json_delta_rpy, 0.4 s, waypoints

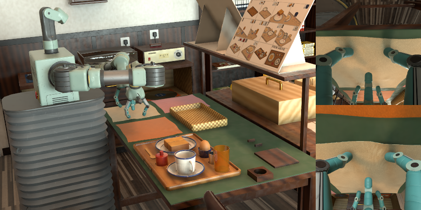R 396 -7 21, 1 26 -97, -84 53 13, 71, tips 0 -44 147, 38 23 147, -36 21 147. L 405 152 21, -2 -26 -97, 89 44 -13, 68, tips 0 43 147, 36 -21 146, -37 -21 147. Base. Camera -201 -2000 702, 32 90 -30, 93 -36 -6

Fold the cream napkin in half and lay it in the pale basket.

{"right": {"position": {"x": -0.7, "y": -1.9, "z": -4.0}, "rotation": {"roll": 0.2, "pitch": 0.2, "yaw": -0.5}, "grip": 0.40, "thumb": {"thumb_x": 0.0, "thumb_y": 5.8, "thumb_z": -1.0}, "index": {"index_x": -6.2, "index_y": -5.0, "index_z": -1.0}, "middle": {"middle_x": 6.4, "middle_y": -4.1, "middle_z": -1.0}}, "left": {"position": {"x": -0.1, "y": 0.7, "z": -1.5}, "rotation": {"roll": 0.0, "pitch": 0.1, "yaw": -0.5}, "grip": 0.45, "thumb": {"thumb_x": 0.0, "thumb_y": -2.8, "thumb_z": -0.5}, "index": {"index_x": -1.2, "index_y": 0.5, "index_z": 0.3}, "middle": {"middle_x": 1.8, "middle_y": 0.5, "middle_z": 0.3}}, "base": {"forward": 0.0, "left": -0.1, "turn_left": 0.0}}
